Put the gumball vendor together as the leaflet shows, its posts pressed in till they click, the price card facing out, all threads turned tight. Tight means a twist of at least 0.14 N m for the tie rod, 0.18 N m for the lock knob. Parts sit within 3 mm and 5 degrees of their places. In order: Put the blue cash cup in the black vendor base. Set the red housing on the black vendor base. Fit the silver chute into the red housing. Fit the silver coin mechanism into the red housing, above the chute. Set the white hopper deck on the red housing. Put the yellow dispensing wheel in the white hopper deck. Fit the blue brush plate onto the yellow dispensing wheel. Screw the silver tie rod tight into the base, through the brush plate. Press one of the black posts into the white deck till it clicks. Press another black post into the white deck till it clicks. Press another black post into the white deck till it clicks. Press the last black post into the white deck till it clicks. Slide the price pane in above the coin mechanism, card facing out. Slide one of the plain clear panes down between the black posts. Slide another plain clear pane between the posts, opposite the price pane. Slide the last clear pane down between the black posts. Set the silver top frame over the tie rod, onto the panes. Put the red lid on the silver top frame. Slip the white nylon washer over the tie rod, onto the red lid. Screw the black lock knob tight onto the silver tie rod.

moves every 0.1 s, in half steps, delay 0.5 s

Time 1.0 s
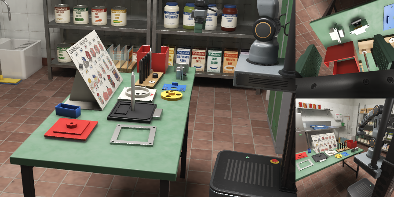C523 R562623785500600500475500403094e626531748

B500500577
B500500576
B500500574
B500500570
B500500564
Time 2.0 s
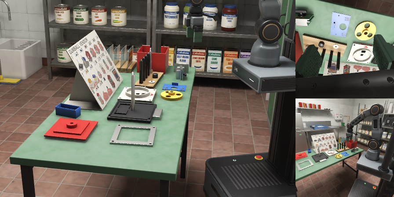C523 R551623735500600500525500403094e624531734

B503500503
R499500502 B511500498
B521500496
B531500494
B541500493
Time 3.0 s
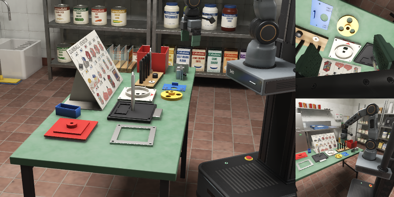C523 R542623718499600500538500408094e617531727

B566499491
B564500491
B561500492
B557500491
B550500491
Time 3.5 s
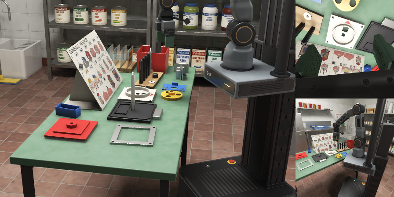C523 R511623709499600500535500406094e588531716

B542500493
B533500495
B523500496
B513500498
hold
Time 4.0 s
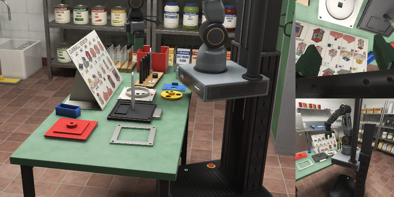C523 R479623701500600500531500405094e555531705

hold
hold
hold
R491486491500502500460
R479472479500508500460
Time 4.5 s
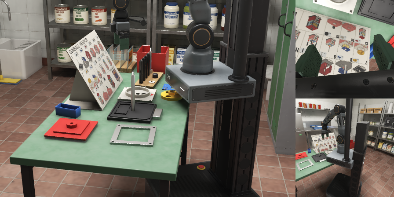C523 R466623698500600500530500405094e540531700

R455474457500516500460
R431484435500524500500
R418488421500528500500
R415488414500530500500
R413488413499530502500
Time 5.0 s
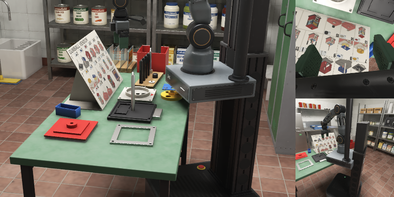C523 R464620696499600500527500404094e539531700

R412490415499530502460
R412490415500532500460
R412492415500532500460
R414506416499530502461
R418524421499528502500
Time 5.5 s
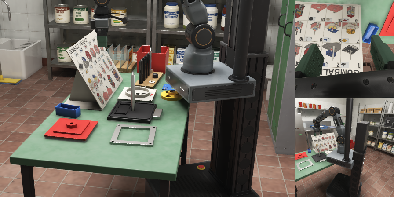C523 R442616676500600501502501400077e520538693

R433560436499524502500
R451594452499518502500
R472612473499510502500
R484620487
R493624496
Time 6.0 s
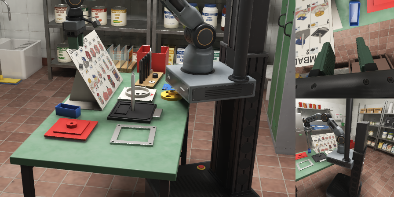C523 R420615655500600501475501403036e502552683

R497624501
R499616502
R501604503
R501580503
R500550500
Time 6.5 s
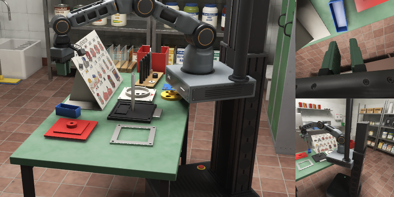C523 R410646646500600501465501406020e487576675

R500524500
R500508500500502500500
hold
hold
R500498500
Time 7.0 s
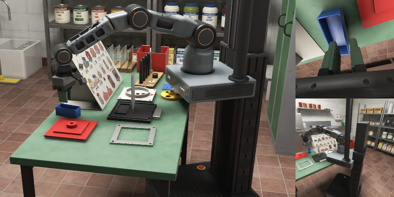C523 R410671646500600501465500406020e483587673

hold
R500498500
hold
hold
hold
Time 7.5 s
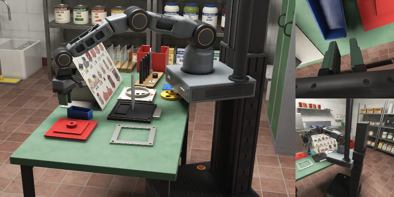C523 R410672646500600501464500407020e483588673

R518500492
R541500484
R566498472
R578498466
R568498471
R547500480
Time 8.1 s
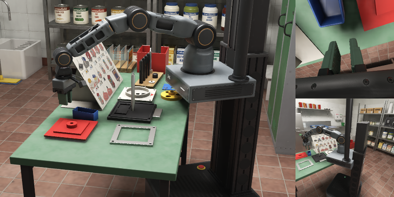C523 R411672646500600501464500407020e483588673

R524500490
R506500497
hold
hold
hold
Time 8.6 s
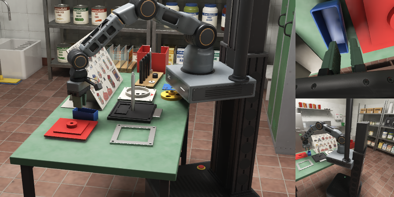C523 R428671638499600501464500407020e490575669

hold
hold
R500502500
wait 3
R498522499
R498544499
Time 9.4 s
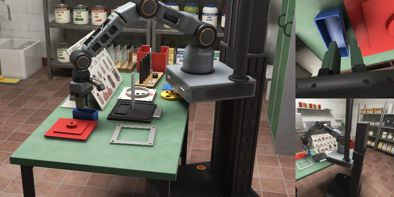C523 R429672638500600500464500407020e491573668

R500550500
R500544500500500500480
R500528500
hold
hold
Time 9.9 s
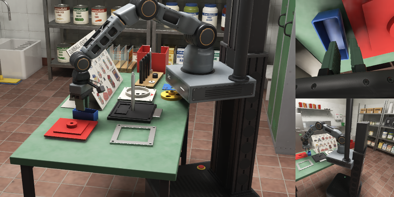C523 R429675637500600501464500407020e491575668

hold
hold
hold
hold
R502482501500506500500
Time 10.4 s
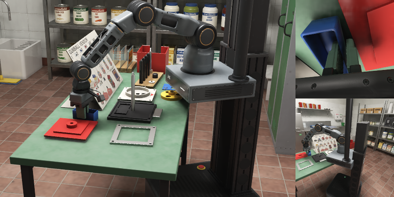C523 R429683637500600501464500407006e488581667

R504462505500516500500
R516450513498536499500
R530448521498554499500
R548460533500564500500
R563478544502568501500
R570490550500568500500
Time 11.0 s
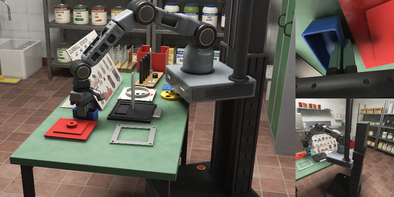C523 R429680638500600501461500408002e489579667

R574494552501568498500
R576496553501570498500
R574498552500568500500
R566504546500564500500
R555512537501558498500
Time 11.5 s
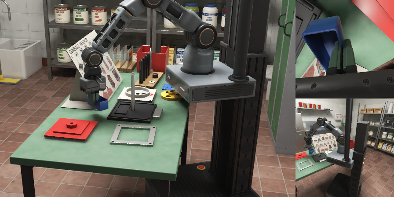C523 R442670646499600500418499442002e496564672

R531524522501540498500
R511530509500520500500
R502522501
R500508500
R498500499500500500500
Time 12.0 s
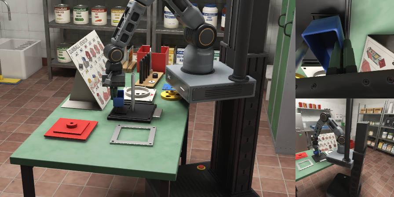C523 R462671659499600500400499502002e505551678

hold
R500500500
R500506500
R501514498
R499516497
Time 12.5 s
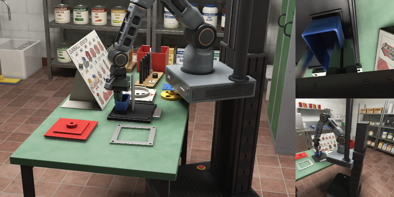C523 R464676661500600500401500516002e504553678

R500514500
hold
R500502500
R500500500
hold
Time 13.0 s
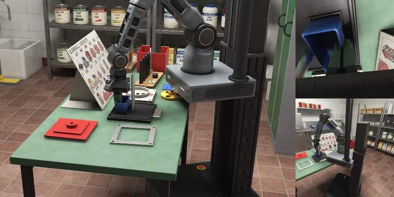C523 R464678661500600500401500516002e503554677

R500500500500500500513
hold
hold
hold
hold
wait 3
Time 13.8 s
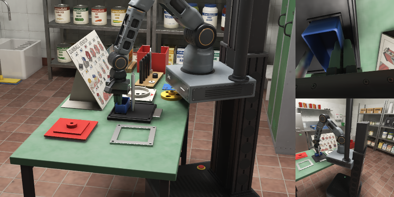C523 R464679660500600500401500516002e502555677

R500478500
R499456506500496500513
R500446534500476500500
R498448565500456500500
R496462598500444500500
R494478618500436500500
R495486625501434498500
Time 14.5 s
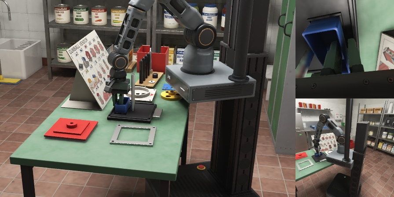C523 R464676661500600500401500516015e504552678

R496488628501434498500
R496486628500434500500
R496486628500434500500
R498486629502434501500
R499486627502434501500
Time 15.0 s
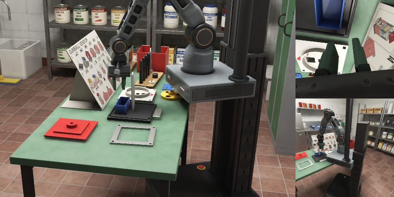C523 R464666681499600499403499475028e509545691

R500486628503432499500
R505486628503432499500
R507486627502432501500
R511486629500430500500
R514486629500430500500
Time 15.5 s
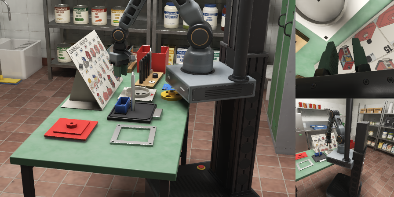C523 R464662716500600499436499423028e512543708

R516486628502430501500
R520484625502428501500
R524484627503428499500
R526484626503428499500
R529484626502426501500
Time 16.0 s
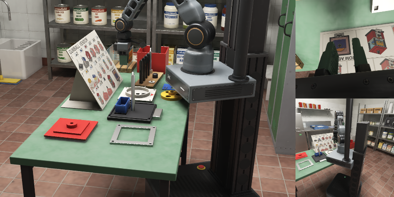C523 R467657754500600499503499400028e515545726

R530484624500426500500
R530486624500428500500
R527486620502432501500
R525490608502438501500
R519506574502456501500
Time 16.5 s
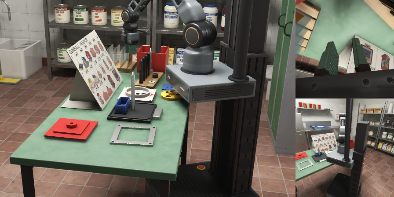C523 R475653788500600500565500424028e519550741

R509522542503474499500
R502518517
R498506504500498500500
hold
hold
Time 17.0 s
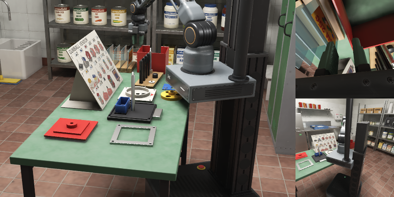C523 R483649817500600500596500473028e521559753

R503514499
R505530498
R505542498
R504546497
R501542498
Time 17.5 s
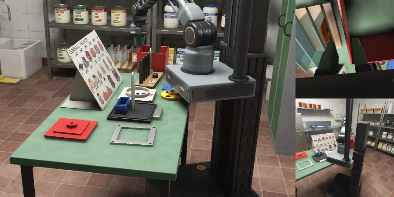C523 R484652822500600500599500484028e521564757

R500532500
R500518500
hold
hold
R500500500500500500472
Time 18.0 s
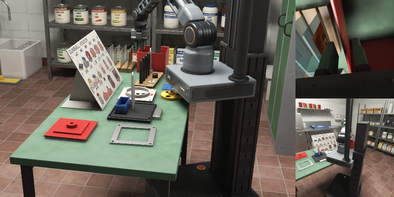C523 R485661822500600500599500484028e520568759

hold
hold
hold
hold
hold
hold
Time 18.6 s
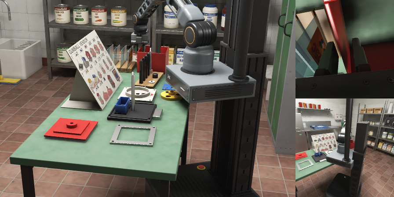C523 R485665822500600500599500484028e519569760

hold
hold
hold
R501500498
hold
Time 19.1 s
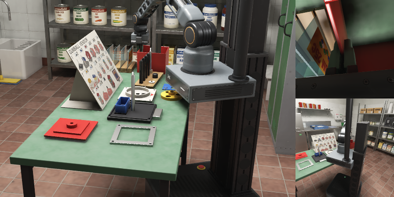C523 R485665822500600500599500484004e519569760

hold
R501480498
R501454498
R502416501
R500388500
R500374500
R499372497
R501376482501504498500
R501382462501512498500
R502404430499522497500
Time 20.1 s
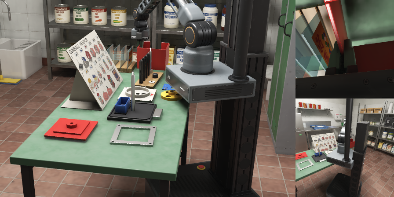C523 R485652822499600500599501484004e522561755

R501430402499530497500
R502456385499534497500
R504472377499536497500
R503484374497538496500
R504490372497538496500
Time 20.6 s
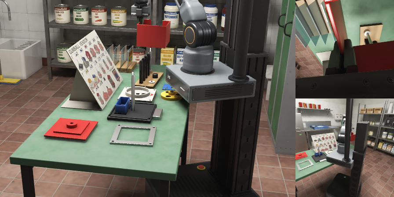C523 R485622817499600501598501479004e526550746

R504494372496538498500
R502494371496538498500
R501494373496538498500
R502492371496538498500
R504492372496538498500
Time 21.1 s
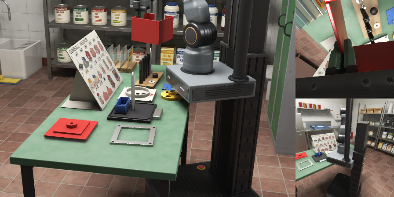C523 R485611787499600501586502448004e535536723

R504494372495538497500
R501494373495538497500
R501492373496538498500
R502492371496538498500
R502494371496538498500
